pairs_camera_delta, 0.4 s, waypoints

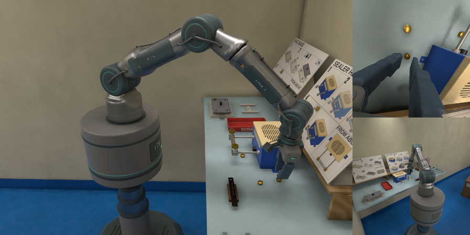R 370 182 950, 6 76 64, 7 -64 76, 23. Base. Camera 644, -5 -90 -43

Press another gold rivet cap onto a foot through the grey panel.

position x=+1 y=+12 z=+5 rotation rx=-0.2 ry=+0.1 rz=-0.1 | base forward=+0 left=+0 turn_left=+0.0
